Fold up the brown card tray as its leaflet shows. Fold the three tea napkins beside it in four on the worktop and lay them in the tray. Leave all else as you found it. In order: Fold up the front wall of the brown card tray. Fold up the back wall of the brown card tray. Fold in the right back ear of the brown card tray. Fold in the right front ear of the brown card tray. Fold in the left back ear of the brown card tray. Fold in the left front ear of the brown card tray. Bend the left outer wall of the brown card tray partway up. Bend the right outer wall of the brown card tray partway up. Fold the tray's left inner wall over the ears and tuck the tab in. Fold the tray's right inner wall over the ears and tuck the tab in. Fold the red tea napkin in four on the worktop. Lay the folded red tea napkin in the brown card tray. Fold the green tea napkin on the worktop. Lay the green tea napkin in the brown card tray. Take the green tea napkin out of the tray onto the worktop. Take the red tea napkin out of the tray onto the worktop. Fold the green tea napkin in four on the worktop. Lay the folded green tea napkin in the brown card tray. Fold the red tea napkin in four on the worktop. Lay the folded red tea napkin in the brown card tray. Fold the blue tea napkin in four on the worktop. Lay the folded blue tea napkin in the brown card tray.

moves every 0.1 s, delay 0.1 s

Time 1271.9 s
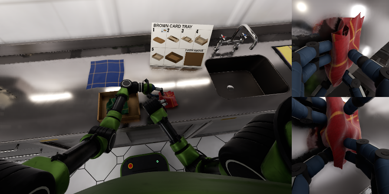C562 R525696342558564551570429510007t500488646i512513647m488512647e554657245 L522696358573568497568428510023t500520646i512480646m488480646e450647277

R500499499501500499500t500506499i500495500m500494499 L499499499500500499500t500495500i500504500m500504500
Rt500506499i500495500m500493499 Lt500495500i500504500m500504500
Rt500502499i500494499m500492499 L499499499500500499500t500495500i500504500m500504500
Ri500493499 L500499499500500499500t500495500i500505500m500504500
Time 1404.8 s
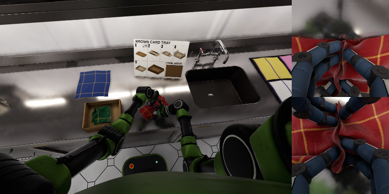C561 R520726347471584546585500553000t500492643i512509645m488508644e551655248 L511726361500600500584500553001t500511647i512493647m488494649e461644276

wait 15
R499494499500499499500 L499495499500499500500
R499489499 L499490498
R499485499500498498500 L499485498501498499500
R499483498501498498500 L499482498501498498500
R499482498501498497500 L499481499501498497500
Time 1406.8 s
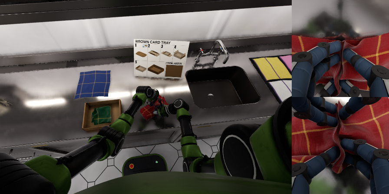C561 R519723347471584546584500554000t500492643i512509645m488508644e551655247 L510724360500600500584500554001t500511647i512493647m488494649e460645275

R500480498501498497500 L499480499501498497500
R499480499501498497500 L499479499501499497500
R499479499501499496500 L499479499501499496500
R499478499502499495500 L499478500501500496500
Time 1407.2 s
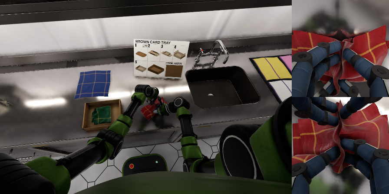C561 R520718347473584546583497556000t500492643i512509645m488508644e551655246 L510718360503600501583497556001t500511647i512493647m488494649e459646272

R500477499502500494500 L500478499501500495500
R500477499502501494500 L500477499502501494500
R501477498502501493500 L501477499502501493500
R501478498502502493500 L502477499503502493500
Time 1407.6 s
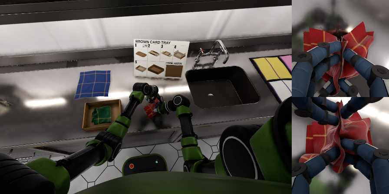C561 R520711347477585548582491556000t500492643i512509645m488507644e552655244 L511711360508600503583492556001t500511647i512493647m488494649e457648270

R501478498503502492500 L503477499502502492500
R501479498503503492500 L503479499503503492500
R502480498503504492500 L503480500503504491500
R502482498503504491500 L504482500503504491500
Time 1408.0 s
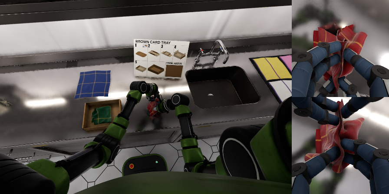C561 R520704347485585550582483554000t500492643i512509645m488507644e552655243 L512704361516599505583484554001t500511647i512493647m488494649e455649268

R502484498503505491500 L504484500503505491500
R502486498502505492500 L504486500502505492500
R503487498502505492500 L504488500502505492500
R503488499502505493500 L504489500502505492500
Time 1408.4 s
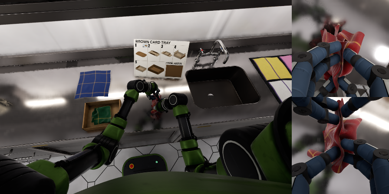C561 R521699347496585553583474549000t500492643i512509645m488507644e553655241 L513699361526596507583474549001t500511647i512493647m488494649e454649267

R502490499503505493500 L504490500502505492500
R502491499502505493500 L504491499502505493500
R501493498502504494500 L503493499502504494500
R501494498501503496500 L502495499501503495500
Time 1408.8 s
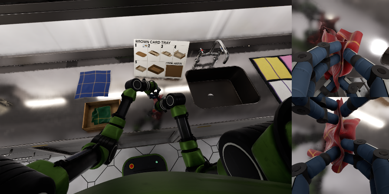C561 R523696347505583555583466544000t500492643i512509645m488508644e554654240 L515696361534594507583466544001t500511647i512493647m488494649e453649268

hold
hold
hold
L500499499
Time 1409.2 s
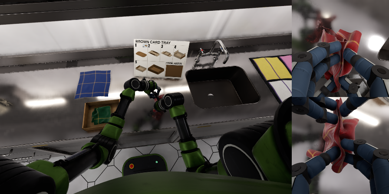C561 R523695347509583555583463541000t500492643i512509645m488508644e555654240 L516695361538592507583463541001t500511647i512493647m488494649e453649268

hold
hold
hold
R498502499502500497500 L499501499502500498500
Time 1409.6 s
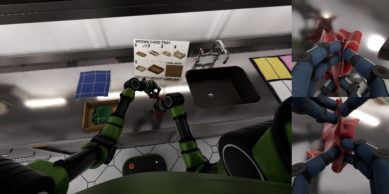C561 R523695347509583555583463541000t500492643i512509645m488508644e555654240 L516695361538592507583463541001t500511647i512493647m488494649e453649268

R497504500503501494500 L497503500503501495500
R495506500504501491500 L495505500504501492500
R494506500504501490500 L494506500504501491500
R494506500504501490500 L494507500504501490500
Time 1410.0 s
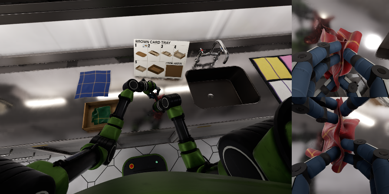C561 R522696347515581557581457540000t500492643i512509645m488508644e555654240 L515696362543590509581457539001t500511647i512493647m488494649e452650267

R493506500504501490500t500505499 L493506501504501490500
R493507500504501490500 L493507501504501490500
R492508500504501490500 L492508501504501490500
R492509500504501490500t500505498i500494499m500496499 L492509501504501490500
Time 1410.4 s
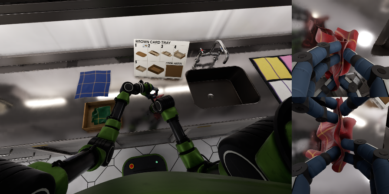C561 R521698348524576561576447537000t500493643i512509645m488508645e556655242 L513698362552584513577447537001t500511647i512493647m488494649e450650266

R491510500504501490500 L491509501504501490500
R489510500504501491500t500505498i500494498 L489510502504501490500
R487511501504502491500t500506498i500494498 L488510502504501490500
R486511502504502491500m500495498 L486511503504502491500
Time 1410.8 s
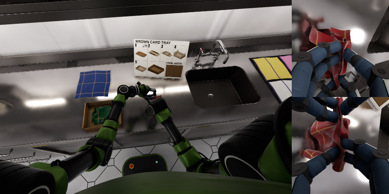C561 R518701348532570563570437534000t500493643i512509646m488508645e556655244 L511701363561578515571438533000t500511647i512493647m488494649e448650266

R485512502504502491500i500493497 L485512503504502491500
R484512500503501491500 L484512502503502491500
R483513499503501492500 L484513500503501492500
R482513496503501493500 L483513497503501492500
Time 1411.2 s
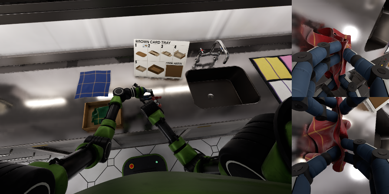C561 R514705349540564565564429530000t500493643i512509646m488508645e555655248 L507705364569571517565430529000t500511647i512493647m488494649e447650268

R481514494503501493500 L482514495503501493500
R480513492503501494500 L481513493503501493500
R480513492503501494500 L480513492503501494500
R480513492502501495500 L480513492502501495500
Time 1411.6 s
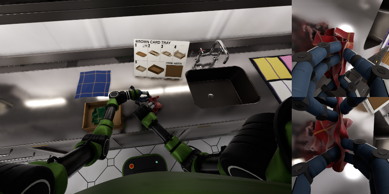C561 R508709347546559567559424526000t500493643i512509646m488508645e552655252 L501709363574565518560424527000t500511647i512493647m488494649e445649270

R480513491502501496500 L481512492502501496500
R480513491 L481512491
R480512490501501498500 L480512491501501498500
R480511490 L480511490
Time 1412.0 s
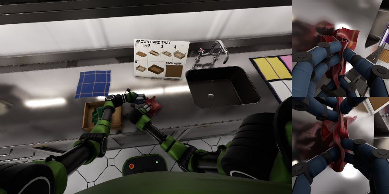C561 R502713345549555567556421524000t500493643i512509646m488508645e549655255 L495713361577561519556421524000t500511647i512493647m488494649e443648272

R480510490500501499500 L481511491500502499500
R482510491 L483510492
R484510492500501500500 L485509493
R488509494 L488508494
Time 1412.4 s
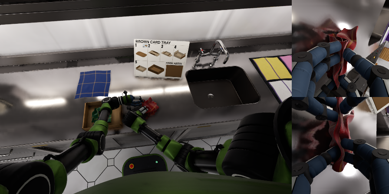C561 R496717342551555567555420523000t500493643i512509646m488508645e545655258 L489717358578560518556420523000t500511647i512493647m488494649e440648273

R491508495 L491508495
R494507496499500502500 L494507496499500502500
R495506497498500504500 L495506497499500504500
R497506497498500506500 L497505497498500506500
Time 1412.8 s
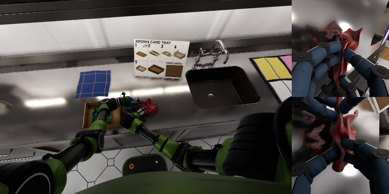C561 R493719341551555567556420523000t500493643i512509646m488508645e543655259 L487719357578560517556420523000t500511647i512493647m488494649e439647275

R498505498497500507500 L498505497497500508500
R499505498497500508500 L499505498497500509500
R499504499497500508500 L500504498497500508500
R499503499498500506500 L500503499498500506500
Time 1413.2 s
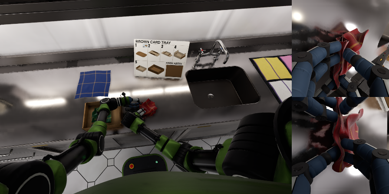C561 R492722341546561564562426525000t500493643i512509646m488508645e544655258 L485722356573567515563426526000t500511647i512493647m488494649e440648272

hold
hold
R501500499500500501500
L500499499
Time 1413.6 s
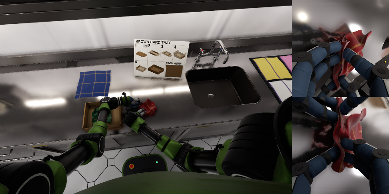C561 R491722341544563564565429526000t500493643i512509646m488508645e545655258 L485722356570570514565429527000t500511647i512493647m488494649e440648271

hold
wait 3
R501500499 L501499500
hold
hold
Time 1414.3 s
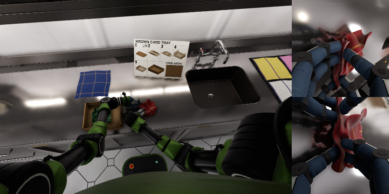C561 R492722341544564564565429526000t500493643i512509646m488508645e545655258 L485722356570570514565429527000t500511647i512493647m488494649e440648271

L501499499
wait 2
Lt500484493i500510496m500513494
Lt500492495i500503497m500505496
Lt500504498i500492499m500493498
Lt500511498i500486499m500485498
Lt500513500i500485500m500485499
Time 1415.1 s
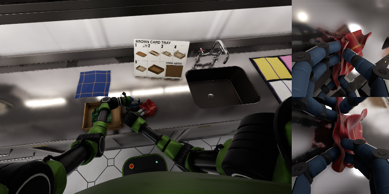C561 R492723341544564564565429526000t500493643i512509646m488508645e545655258 L485722356570570514565429527002t500511646i512491646m488492647e440648271

Li500490501
Lt500503500i500496500m500496500
Li500499500
hold
